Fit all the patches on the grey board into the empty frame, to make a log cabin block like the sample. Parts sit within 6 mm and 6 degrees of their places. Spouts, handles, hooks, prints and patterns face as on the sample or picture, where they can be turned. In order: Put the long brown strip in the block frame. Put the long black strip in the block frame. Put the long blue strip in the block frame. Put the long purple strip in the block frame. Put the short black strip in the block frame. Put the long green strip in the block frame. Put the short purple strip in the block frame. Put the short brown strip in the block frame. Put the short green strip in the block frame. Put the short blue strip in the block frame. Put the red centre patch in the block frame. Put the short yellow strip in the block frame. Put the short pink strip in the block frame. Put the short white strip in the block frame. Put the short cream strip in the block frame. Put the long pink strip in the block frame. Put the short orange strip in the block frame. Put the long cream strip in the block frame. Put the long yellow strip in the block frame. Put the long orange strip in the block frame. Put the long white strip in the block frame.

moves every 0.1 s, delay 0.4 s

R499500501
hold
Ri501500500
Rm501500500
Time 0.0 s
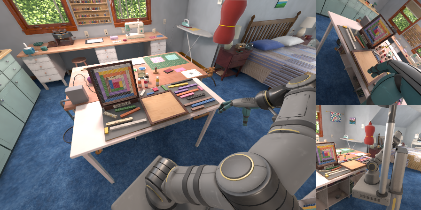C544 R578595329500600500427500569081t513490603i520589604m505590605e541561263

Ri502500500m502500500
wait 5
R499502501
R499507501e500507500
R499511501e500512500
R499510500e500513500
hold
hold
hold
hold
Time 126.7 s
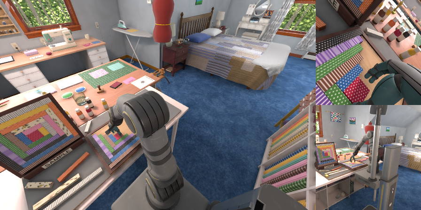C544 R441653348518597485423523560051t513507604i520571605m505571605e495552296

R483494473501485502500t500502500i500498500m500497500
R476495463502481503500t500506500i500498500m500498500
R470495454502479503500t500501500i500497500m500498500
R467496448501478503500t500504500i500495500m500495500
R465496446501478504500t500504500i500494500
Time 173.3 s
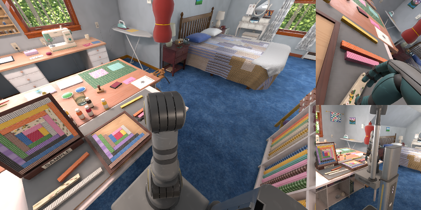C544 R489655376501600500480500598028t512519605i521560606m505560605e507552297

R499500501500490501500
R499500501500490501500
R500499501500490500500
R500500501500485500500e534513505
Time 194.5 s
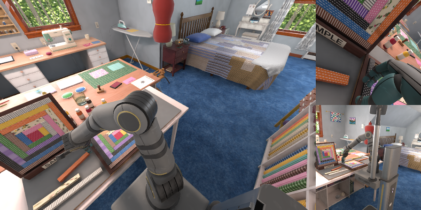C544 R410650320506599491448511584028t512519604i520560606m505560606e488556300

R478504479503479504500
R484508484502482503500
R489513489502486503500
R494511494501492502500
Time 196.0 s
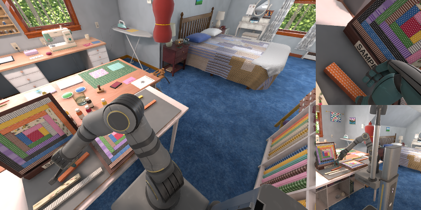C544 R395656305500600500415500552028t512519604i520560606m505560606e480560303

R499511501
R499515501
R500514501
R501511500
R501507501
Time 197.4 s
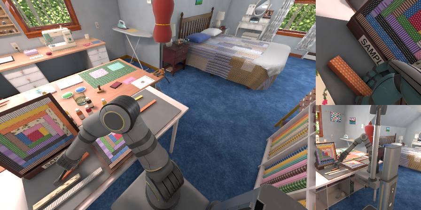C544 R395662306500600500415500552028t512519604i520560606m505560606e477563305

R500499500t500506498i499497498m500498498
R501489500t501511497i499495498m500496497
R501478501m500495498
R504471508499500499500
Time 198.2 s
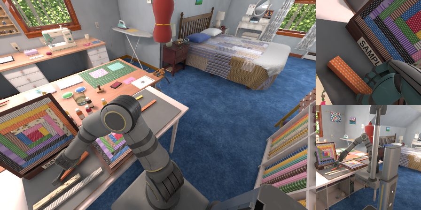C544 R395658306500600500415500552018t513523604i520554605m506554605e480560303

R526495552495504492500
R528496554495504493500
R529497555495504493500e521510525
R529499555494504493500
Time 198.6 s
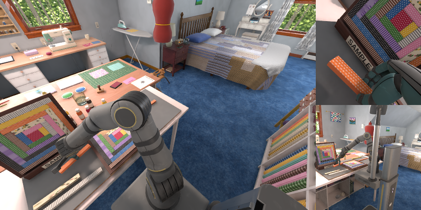C544 R401651316507600495417508556018t513523604i520554605m506554605e487559307

R529501555494505492500
R529503555494505492500
R528504553495504493500
R527505551495504493500e509520524
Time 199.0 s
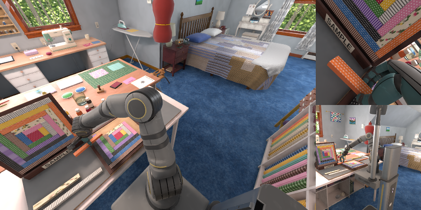C544 R411650335515598488421519559018t513523604i520554605m506554605e495562316

R524506546495504493500e506521522
R518507536495504494500
R513508525496503495500
R507506514
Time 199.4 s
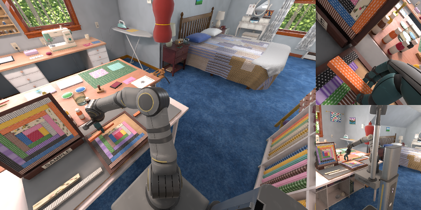C544 R422650354523595480427531561018t513523604i520554605m506554605e499568325

hold
hold
hold
hold
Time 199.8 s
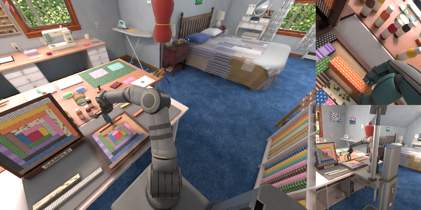C544 R428653366529592473433540562018t513523604i520554605m506554605e500575330

hold
R500500499
hold
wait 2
R501508501499501500500
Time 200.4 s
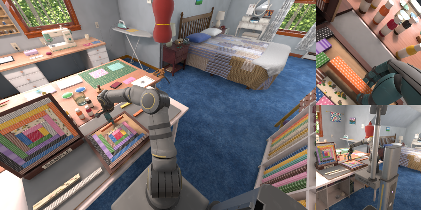C544 R429654367529592473433540562018t513523604i520554605m506554605e499575330

R502516502
R503517499498501500500
R503511496
R501505492
R499502491
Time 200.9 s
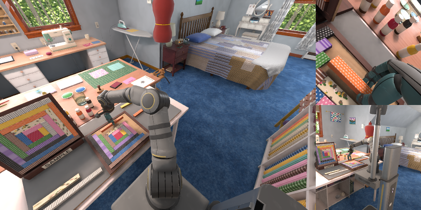C544 R429656367529591472433541563018t513523604i520554605m506554605e499576331

R498501493
hold
hold
hold
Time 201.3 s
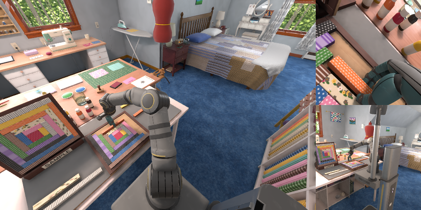C544 R429659365529591471434541562018t513523604i520554605m506554605e499576331

Rt501505499i500498500m500498500
Rt500499500i500499500m500499500
Ri500501500m500501500
Rt500499500i500502500m500502500
Rt500498500i500503500m500503500
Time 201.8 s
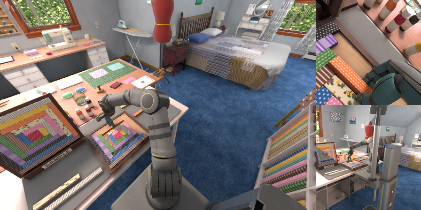C544 R429659364529591470434541562018t512523604i520554605m506554605e499575331

Rt500498500i500504500m500503500
Rt500498500i500504500m500503500
Ri500504500m500503500
Ri500504501m500503500
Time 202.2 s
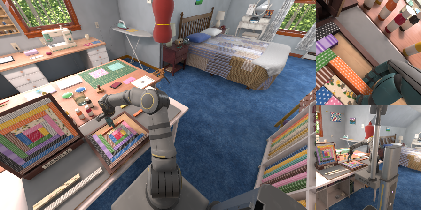C544 R429659364529591471434541562021t512521604i520555605m506555605e499575331

Ri501504501m500503500
R500495501i501504501
R500485501m500502501
R498478497501500500500
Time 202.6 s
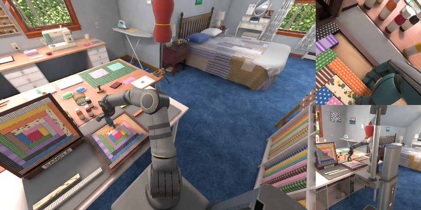C544 R429659364529591471434541562025t512520604i519557605m506558604e499575331

R495479489502501502500i499500500
R491486478503501503500i500499500
R486491467504501504500e500484484
R481494457504501505500
R477495450505501505500
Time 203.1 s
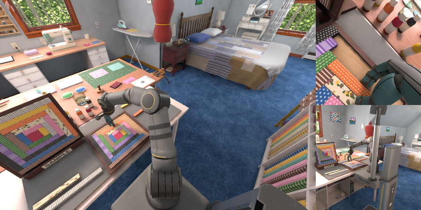C544 R429654363529591471433541563028t512519604i520560605m506560605e500572328

R476495446505501505500
R475496444505501505500
R476497443505501505500
R475498443505501505500e483488474
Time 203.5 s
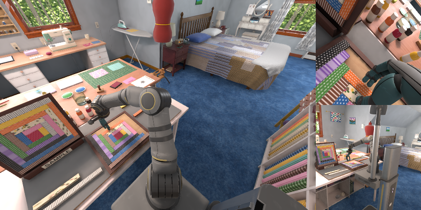C544 R423651351523594476432534565028t512519604i520559605m506560605e499565321

R475499444505501505500e482491477
R475499445505501505500e481495479
R475500444505501505500e479497480
R475501444505501505500e478501482
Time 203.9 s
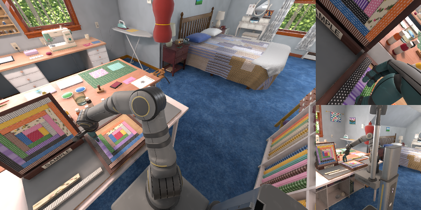C544 R414650331517597482431525568028t512519604i520559605m506560605e492559310

R476502444505501505500e475504485
R476503444505501505500
R476504446505501506500
R478504450505501506500
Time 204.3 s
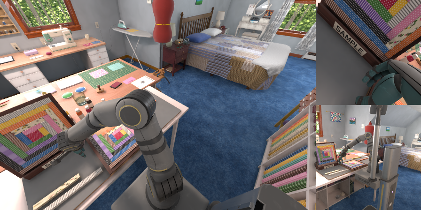C544 R405650310511599489431516571028t512519604i520559605m506560605e485558303

R482507459505501505500
R487512469504501504500
R491513481
R496509491501500502500t501500500
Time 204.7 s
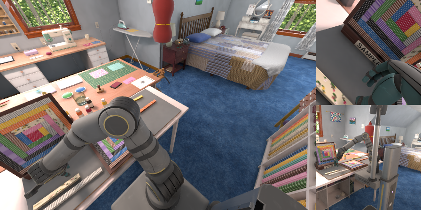C544 R396651290505600495431507572028t512519604i520559605m506560605e475561297

hold
hold
hold
hold
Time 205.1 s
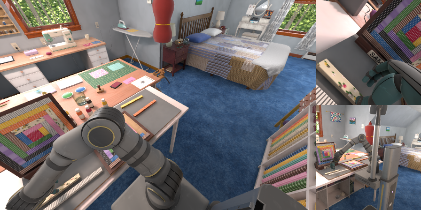C544 R391655279500600500432500573028t512519604i520559605m506560605e468565294

hold
hold
R501499502
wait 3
R500505501
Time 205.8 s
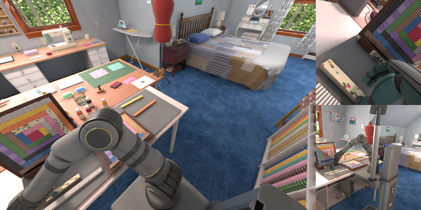C544 R391656279500600500432500573028t513519604i520559605m506560605e468565294

R500511501500500499500
R500515501
R500514501
R501511501
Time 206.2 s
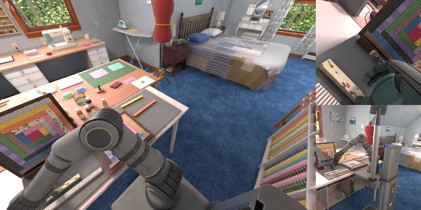C544 R391656279500600500432500573028t513519604i520559605m506560605e467565294

R501507501
hold
R500501501
hold
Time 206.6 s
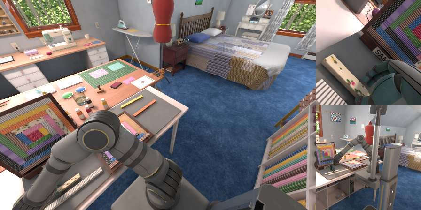C544 R391661279501600500432500573028t513519604i520559605m506560605e465567294

hold
hold
R501500501t500504500i500495500m500495500
R501501501
Rt500504500i500495500m500495500
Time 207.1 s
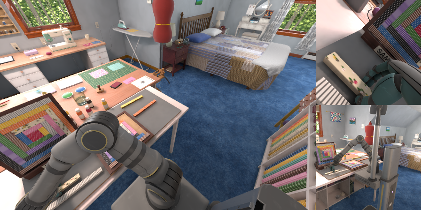C544 R391662279500600500432500573028t513519604i520559605m506560605e464568294

Rt500504500i500496500m500496500
Rt500501500i500499500m500499500
R500498501t500505499i499497499m500498499
R500488500t501510497i499495498m499496498
R501478501500501500500e511492502
R505471507499504500500t501511497i499494498m500495498e516488503
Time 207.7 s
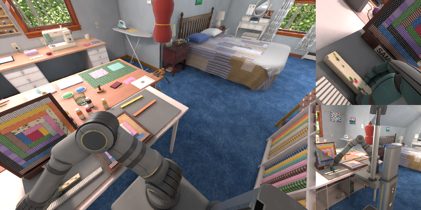C544 R391662279500600500432500573020t513522605i520555606m506555606e464568294

R511473515498509499500
R518480525497514498500
R525489533497518497500
R531494542497521497500
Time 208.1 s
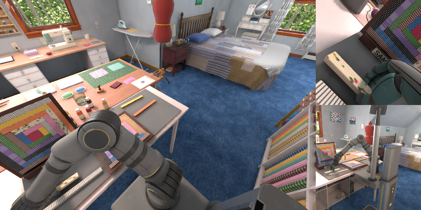C544 R391656280500600500433500574018t513524604i520554605m505554605e467565295

R535496547496521498500
R537496549496521498500
R538497549496521498500
R538497549495522498500e524490502
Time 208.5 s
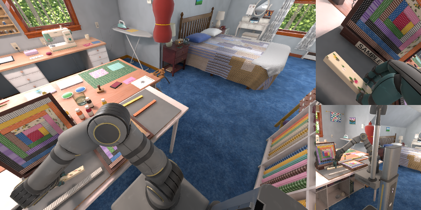C544 R399651291503600496449505586018t513524604i520554605m506554605e475560296

R537498549495522498500
R537498550495522499500
R537499549496521499500
R538499549496521500500
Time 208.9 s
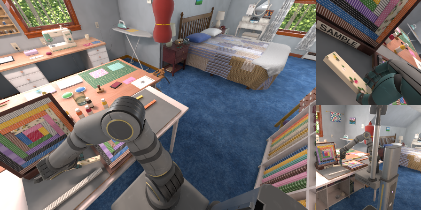C544 R413650308503599489474511596018t513524604i520554605m506554605e485555296

R538500549496521500500
R538500550495521500500
R538501549495521500500
R538502549496521501500
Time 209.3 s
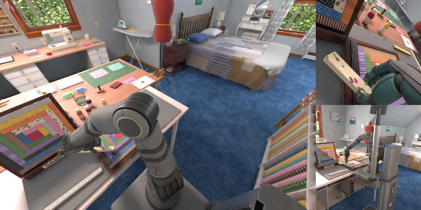C544 R426650326499599483501517599018t513524604i520554605m506554605e491553296

R538503549496521501500
R538503549496521501500e509506520
R538503548496522502500
R536503545496522502500
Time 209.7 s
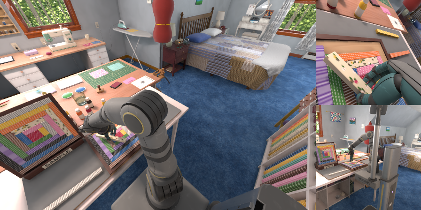C544 R440650343493597478527523593018t513524604i520554605m506554605e495553298

R532504540497521502500
R525505532497517502500
R518506523498514502500
R510505513
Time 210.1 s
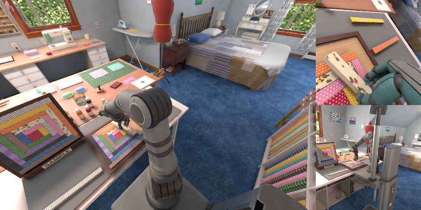C544 R453651360485596475551529581018t513524604i520554605m506554605e498555305

hold
hold
hold
hold
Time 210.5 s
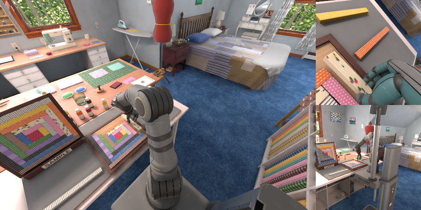C544 R460653370478594476564533569018t513524604i520554605m506554605e499558311

hold
hold
R499500499
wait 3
R499508500500501500500
